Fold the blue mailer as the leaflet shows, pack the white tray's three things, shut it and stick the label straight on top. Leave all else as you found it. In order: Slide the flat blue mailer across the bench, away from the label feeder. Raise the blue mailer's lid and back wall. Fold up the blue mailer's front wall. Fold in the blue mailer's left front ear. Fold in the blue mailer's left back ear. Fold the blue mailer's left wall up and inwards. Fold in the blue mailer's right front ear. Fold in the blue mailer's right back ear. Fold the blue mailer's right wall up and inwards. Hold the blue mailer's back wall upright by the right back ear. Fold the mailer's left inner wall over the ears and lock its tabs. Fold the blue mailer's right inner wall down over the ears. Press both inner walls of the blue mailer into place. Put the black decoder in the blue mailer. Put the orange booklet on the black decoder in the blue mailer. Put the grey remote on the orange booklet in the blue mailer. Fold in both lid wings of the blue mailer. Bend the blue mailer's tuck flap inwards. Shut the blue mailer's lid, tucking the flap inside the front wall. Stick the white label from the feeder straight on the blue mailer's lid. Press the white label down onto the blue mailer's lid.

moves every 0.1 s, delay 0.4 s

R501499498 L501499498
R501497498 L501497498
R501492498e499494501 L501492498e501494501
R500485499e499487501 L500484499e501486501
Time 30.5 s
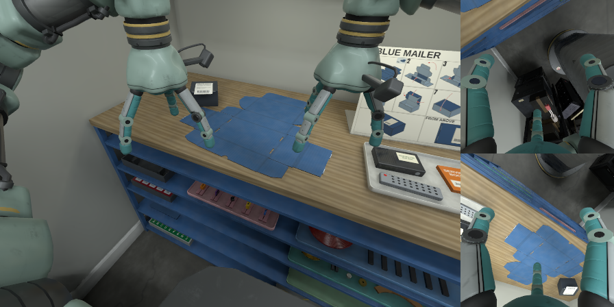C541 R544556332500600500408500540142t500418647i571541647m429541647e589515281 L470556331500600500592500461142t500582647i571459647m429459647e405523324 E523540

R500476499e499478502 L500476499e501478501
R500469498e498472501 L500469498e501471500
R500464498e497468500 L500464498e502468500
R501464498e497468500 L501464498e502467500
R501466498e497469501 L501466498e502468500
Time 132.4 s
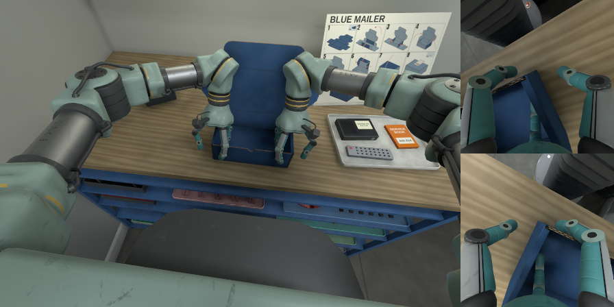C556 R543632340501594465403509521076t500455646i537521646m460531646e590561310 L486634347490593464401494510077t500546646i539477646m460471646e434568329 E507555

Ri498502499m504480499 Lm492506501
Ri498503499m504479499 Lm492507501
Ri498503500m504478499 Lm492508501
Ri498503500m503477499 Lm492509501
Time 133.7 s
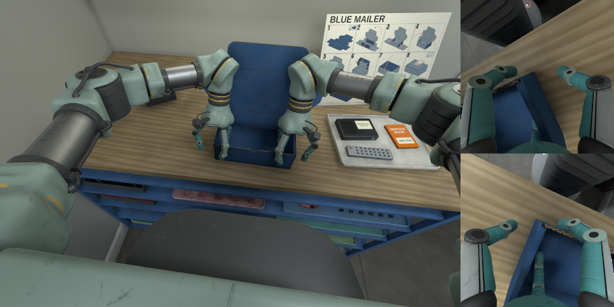C556 R543632339499594466403507524074t500455646i539523647m463524647e591562309 L486634347490593464401494510075t500546646i539477646m460479647e434568329 E507555

R516500496499505499500m501482496
R514500496499508499500i500499500m501482497 Lm493507501
R512501495499512499500i500498500m501483497
R511502495499513498500i501498500m501483497
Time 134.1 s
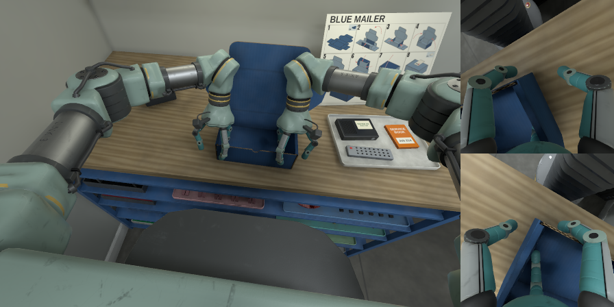C556 R543632339502594465402508516072t500455646i537525647m462519647e589560310 L486634346490593464401494510075t500546646i539477646m460477646e434568329 E507555

R510502495499512498500i501498500m501484497 Lm494509501
R509503496499509498500
Rm501483497
Ri500499500m501482498 Lm494510501
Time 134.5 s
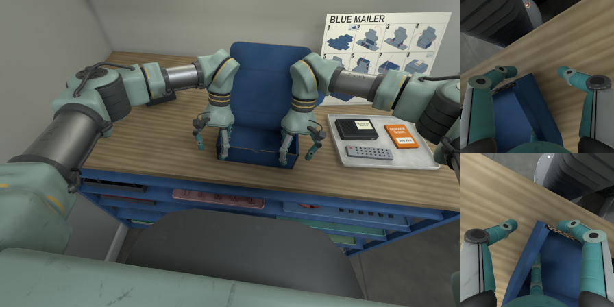C556 R546632339499594465403508523073t500455646i538524647m461520647e593561308 L487634346490593464401494511076t500546646i539477646m460476646e434568329 E507555

R507503497m501482498
Lm494511501
hold
Rm500481498
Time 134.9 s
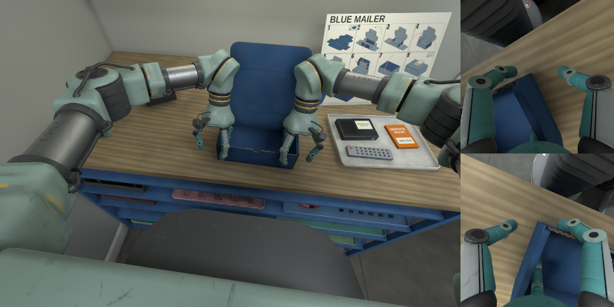C556 R546632339497594466404508528074t500455646i539523647m462523646e594561307 L487634347490593464401494511076t500546646i539477646m460476646e434568329 E507555

Lm495511501
Ri499500500
L496504498m495512500
R504502497500499499500 L495498498
R502501498503496500500m499481499 L497493498499499502500
R499500499505492500500 L503491499503502500500m495513500
R497499499506490501500 L511492500507505498500m497514500
R496498499506489501500m498486499 L517494501511507496500m500514499
R495497499506489502500m497488498 L519497501512508495500m503512499
